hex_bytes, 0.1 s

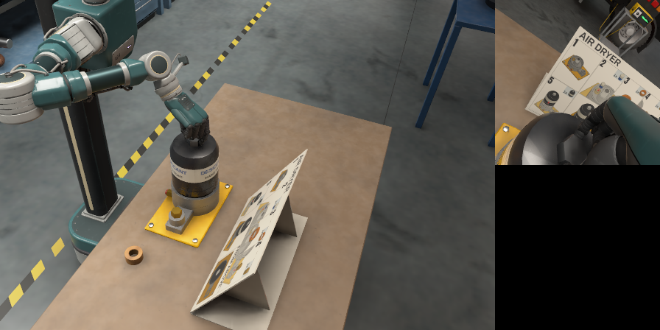R -98 801 962, -1 100 0, 88 1 -47, 17, tips 15 24 124, 15 68 125, 6 45 63, -10 43 56, -22 42 51. Base. Camera 1053, 4 68 73, 100 -6 0

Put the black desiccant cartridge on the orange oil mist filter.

8008008007FD7F9A48FAA800800800800800800800800800800800800800800800800800800
